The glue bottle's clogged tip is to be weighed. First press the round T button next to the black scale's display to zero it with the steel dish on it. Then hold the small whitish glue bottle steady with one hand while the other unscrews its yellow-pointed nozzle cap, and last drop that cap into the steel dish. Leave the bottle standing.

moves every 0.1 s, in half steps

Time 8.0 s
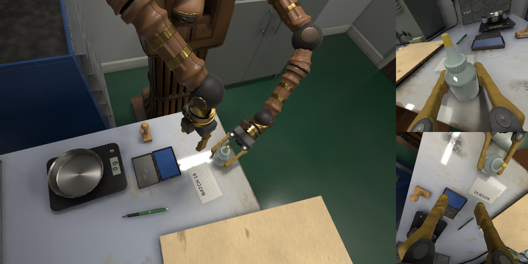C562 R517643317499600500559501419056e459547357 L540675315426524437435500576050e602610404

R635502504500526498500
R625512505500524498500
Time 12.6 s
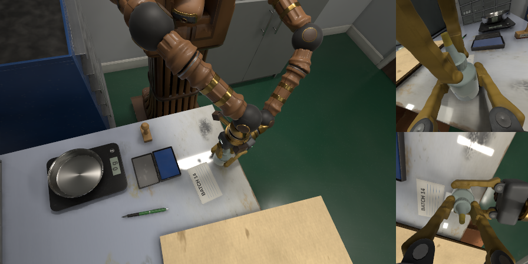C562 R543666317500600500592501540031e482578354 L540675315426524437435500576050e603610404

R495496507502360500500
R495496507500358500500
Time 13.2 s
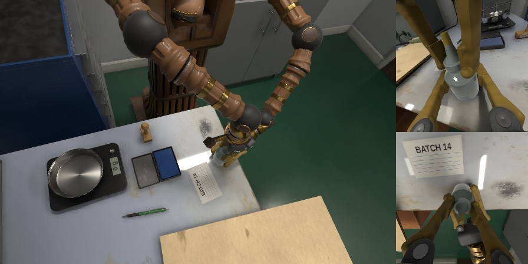C562 R543666318500600500492500600031e479581352 L540675315426524437435500576050e602609404

R494496505500360502500
R494496505500360502500e517548504
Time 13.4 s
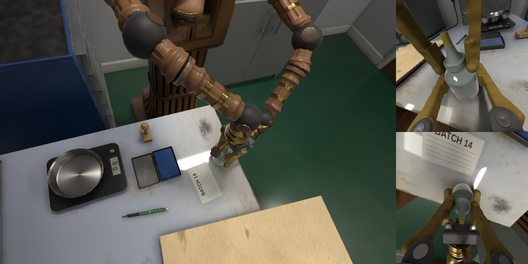C562 R543666318500600500444500583031e479582352 L540675315426524437435500576050e602610404

R494496505500360500500
R494496505500358500500
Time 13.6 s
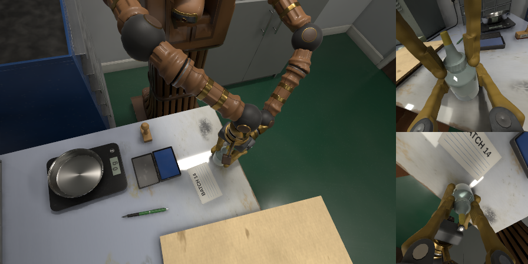C562 R543666318500600500421500562031e478583351 L540675315426524437435500576050e602610404

R494494505500358500500
R496494504500360502500
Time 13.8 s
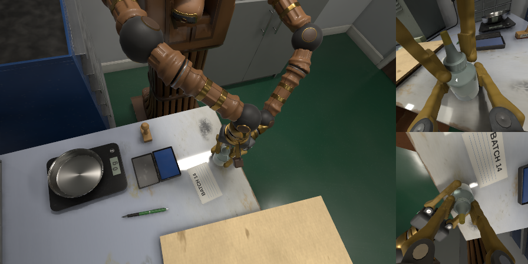C562 R543666318500600500401500515031e477584351 L540675315426524437435500576050e602610404

R496494504500360500500
R496494504500364500500e521540506
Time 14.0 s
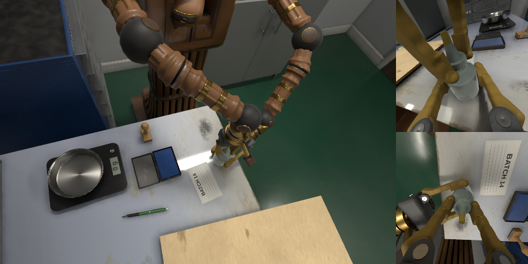C562 R543666318500600501403500474031e477584351 L540675315426524437435500576050e602610404

R496492504498390500500
R496490504498422500500
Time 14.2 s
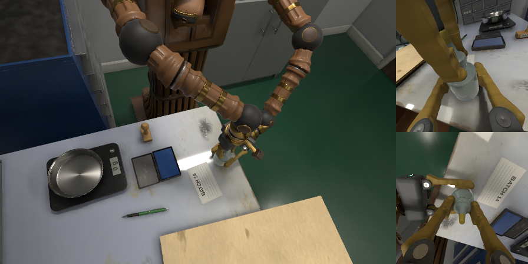C562 R543665318500600500419500441031e476585350 L540675315426524437435500576050e602610404

R496492504500456500500
R496494504
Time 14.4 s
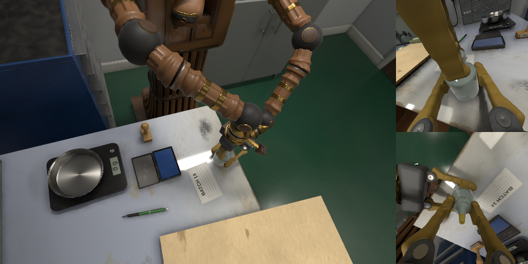C562 R543665318500600500430500429031e476585350 L540675315426524437435500576050e602610404

hold
R496496504498498500500
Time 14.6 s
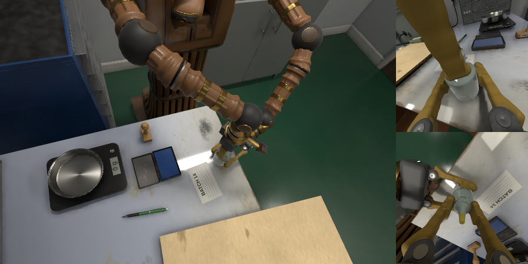C562 R543665318500600501432500427031e476585350 L540675315426524437435500576050e602610404

hold
hold
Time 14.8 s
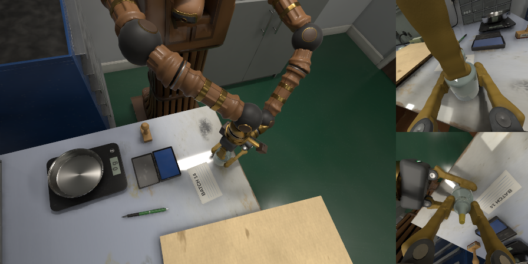C562 R543665318500600500432500426031e476585350 L540675315426524437435500576050e602610404

hold
R494480505500506500500
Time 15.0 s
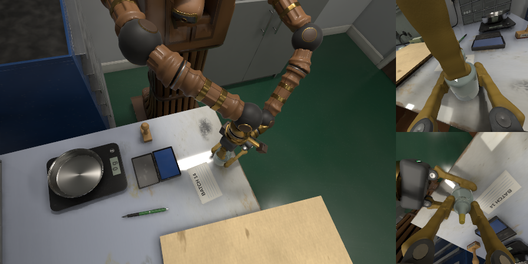C562 R543665318500600500432500426031e476585350 L540675315426524437435500576050e602610404

R490460503500512500500
R474442501500518500500
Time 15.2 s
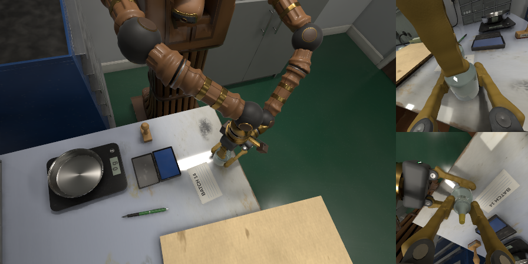C562 R543663317500600500431500428031e476583350 L540675315426524437435500576050e602610404

R453434497500524500500 L499498506500498500540
R421440490500532500500e440474482 L498498504500498500540
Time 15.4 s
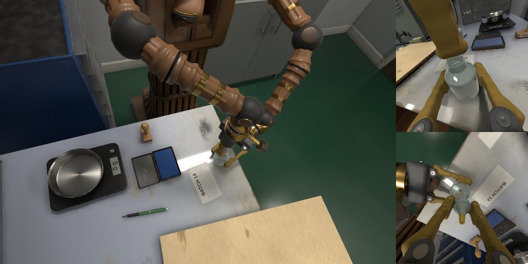C562 R540657317500600500426500433031e472579349 L540675315426524437435500576051e602610404

R394450483500536500500e417482476 L498498504500498500540
R375464479500538500500 L498498504500500500537
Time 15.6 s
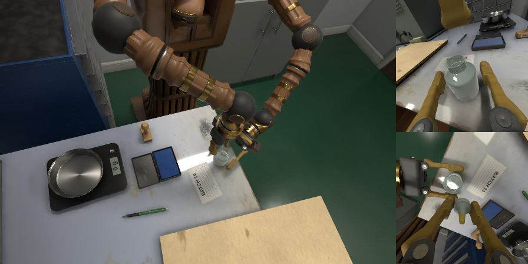C562 R532652315500600499419500441031e463575347 L540675315426524437435500576083e603610404

R369476477502540500500 L501498508
R365484478502540502500 L512494517
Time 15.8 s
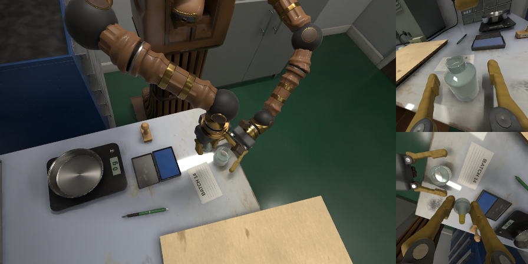C562 R522650313501600499413501450031e453572345 L540675315426524437435500576100e602610404

R363490478502540502500 L527486529
R363494478500538502500e411506499 L545478544
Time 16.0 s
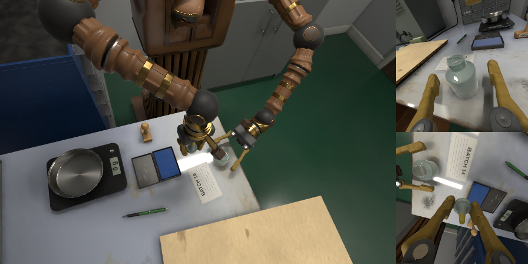C562 R513649312501600500409501458031e443570345 L541674316426524437435500576100e604609406

R363498478500540502500e414512503 L556470555
R363500478500540502500e418516506 L562462558
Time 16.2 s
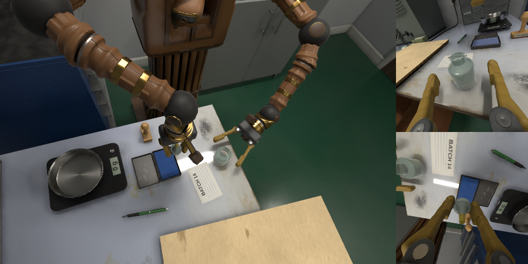C562 R499649309501600500404501471031e433569346 L547672320426524437435500576100e609606409

R365502478500540502500e425516510 L560458558
R365504478500538502500e429518513 L554458551
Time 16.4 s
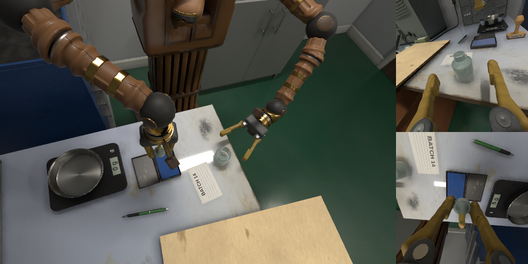C562 R488649307501600500401501483031e424569348 L552668325427524437435500576100e615602414

R365506478500538502500e435520515 L543462544
R365508478500538502500e439524516 L532468533
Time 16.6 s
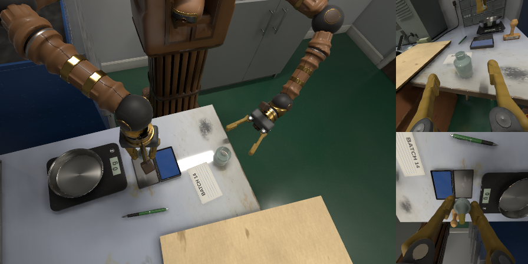C562 R479649305501600500400501491031e416570350 L555666328427524437435500576100e618599417

R365512478500540502500 L523476526
R365516480500540500500 L512484515
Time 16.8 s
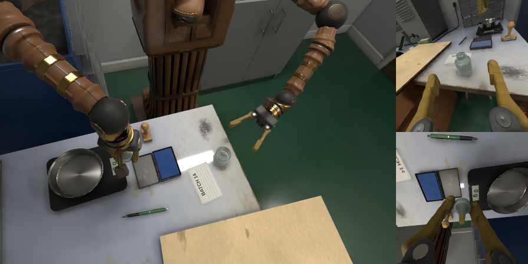C562 R465651302500600500400500506031e409571353 L559663331426524437435500576100e620597420

R367520480500540500500
R367526480500540502500
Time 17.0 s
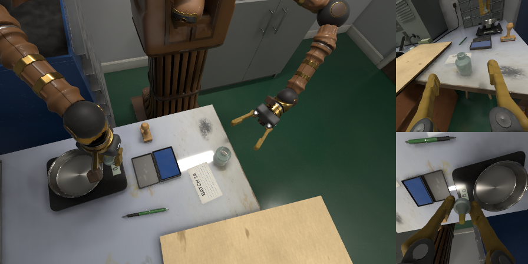C562 R454652300501600500402501518031e402573356 L559662331426524437435500576100e621596420

R371534481500538502500
R390540483500534502500e488536501
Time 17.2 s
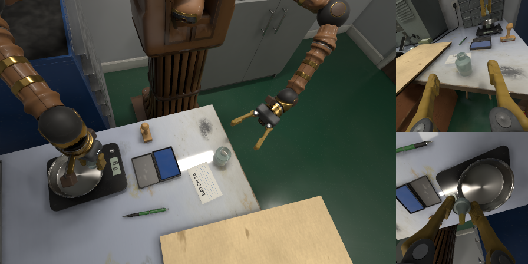C562 R443655298501600500404500529031e398574359 L559662331426524437435500576100e621596420

R412544489498530502500
R441544494498522502500
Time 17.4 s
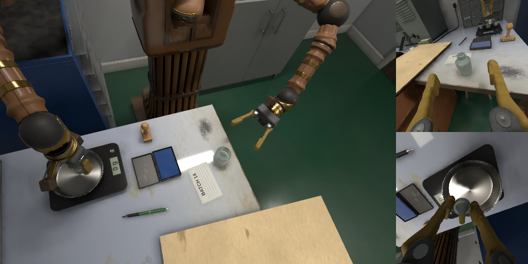C562 R435659297500600501407500538031e395577360 L559662331426524437435500576100e621596420

R466538498498516502500
R482524502500510500500
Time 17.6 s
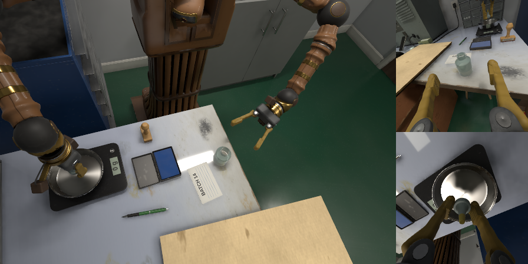C562 R431663296500600500410500543031e394579360 L559662331426524437435500576100e621596420

hold
hold
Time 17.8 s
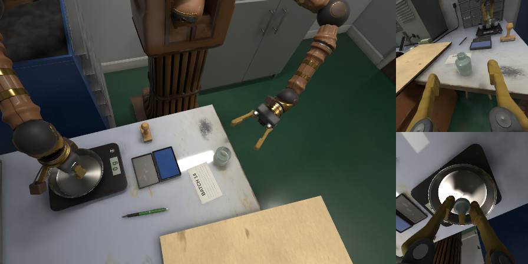C562 R430664296500600500410500545031e394579360 L559662331426524437435500576100e621596420

hold
hold
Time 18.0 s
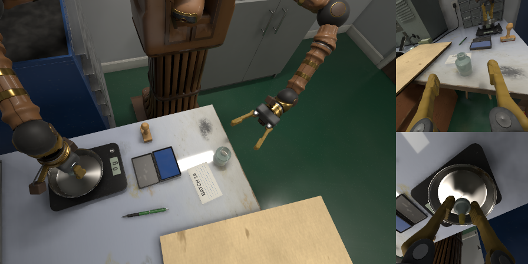C562 R430664296500600500411500545031e394579360 L559662331426524437435500576100e621596420

hold
hold
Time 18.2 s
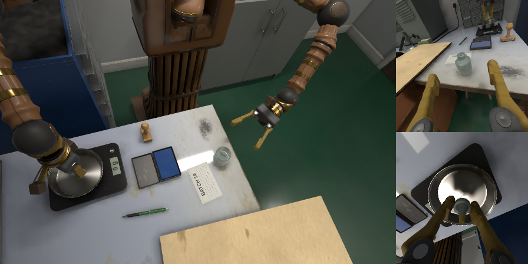C562 R430664296500600500411500545031e394579360 L559662331426524437435500576100e621596420

R499496506
R499496508
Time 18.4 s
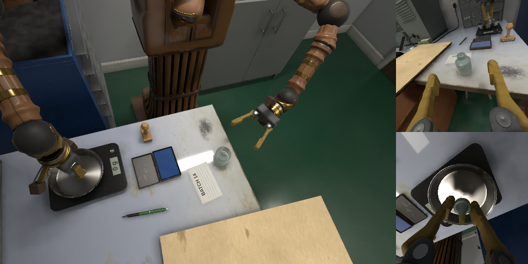C562 R430664296500600500411500545031e394579360 L559662331426524437435500576100e621596420

hold
hold
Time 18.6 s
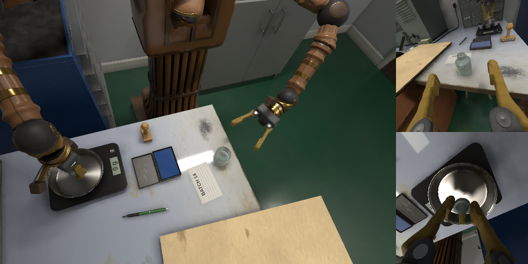C562 R431664296500600500411500545031e394579361 L559662331426524437435500576100e621596420

hold
R496508504
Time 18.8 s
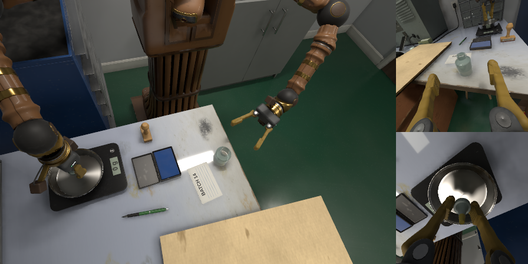C562 R431664296500600500411500545031e394579361 L559662331426524437435500576100e621596420

R496522504
R496534504
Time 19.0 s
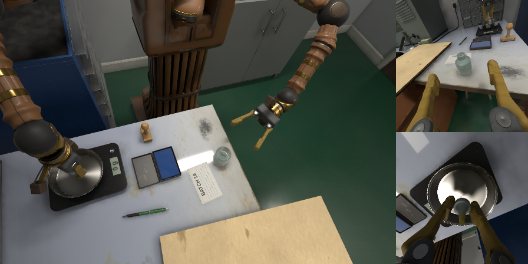C562 R430666296500600500411500545031e394580360 L559662331426524437435500576100e621596420

R498538502
R498532504
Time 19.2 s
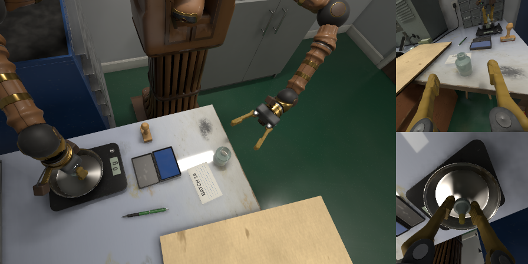C562 R430669296500600501411500545031e395581359 L559662331426524437435500576100e621596420

R498524504
hold
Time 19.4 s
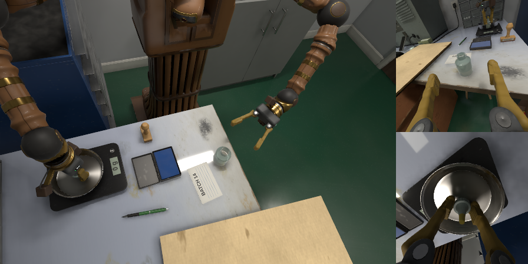C562 R430671296500600500411500545031e396582359 L559662331426524437435500576100e621596420

R496504504498500500523
hold
